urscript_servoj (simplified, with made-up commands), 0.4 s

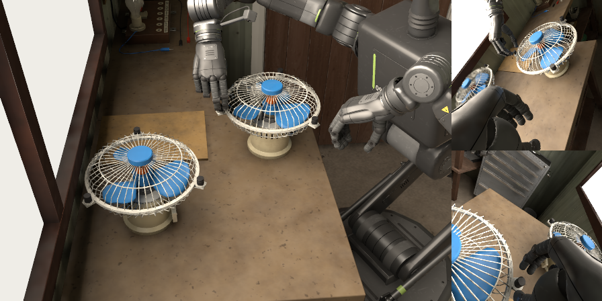R joints 122 52 -95 97 121 -63 -18, 513 -154 990, -4 9 -99, 47 88 6, 31, tips 14 24 124, 24 69 125, 7 70 125, -10 39 65, -21 39 59. L joints 103 60 -52 122 111 -86 6, 376 170 1034, 0 0 -100, -45 89 0, 29, tips 15 -25 125, 21 -69 125, 4 -69 125, -12 -70 121, -27 -72 109. Torso joints 171. Base. Camera 997 760 1698, -37 -67 -64, -87 48 -1
right: servoj([2.1284, 0.9145, -1.6584, 1.6984, 2.1067, -1.0910, -0.3076])
right: rq_move(174)
right: set_thumb([0.014, 0.024, 0.124])
right: set_index([0.024, 0.069, 0.125])
right: set_middle([0.007, 0.070, 0.125])
right: set_ring([-0.010, 0.039, 0.065])
right: set_little([-0.021, 0.039, 0.059])
left: servoj([1.7976, 1.0439, -0.9053, 2.1280, 1.9446, -1.5002, 0.0967])
left: rq_move(177)
left: set_thumb([0.015, -0.025, 0.125])
left: set_index([0.021, -0.069, 0.125])
left: set_middle([0.004, -0.069, 0.125])
left: set_ring([-0.012, -0.070, 0.121])
left: set_little([-0.027, -0.072, 0.109])
set_torso([0.171])
set_base([0.000, 0.000, 0.0000])

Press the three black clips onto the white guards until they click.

right: servoj([2.1975, 0.9258, -1.6642, 1.6949, 2.0649, -1.1635, -0.2788])
right: set_thumb([0.015, 0.024, 0.124])
right: set_ring([-0.010, 0.040, 0.065])
right: set_little([-0.021, 0.039, 0.060])
left: servoj([1.9318, 0.7620, -1.0171, 2.1818, 1.8075, -1.4472, 0.4598])
left: rq_move(175)
left: set_thumb([0.015, -0.024, 0.124])
left: set_little([-0.027, -0.071, 0.109])
set_torso([0.172])
set_base([0.000, 0.000, -0.0001])
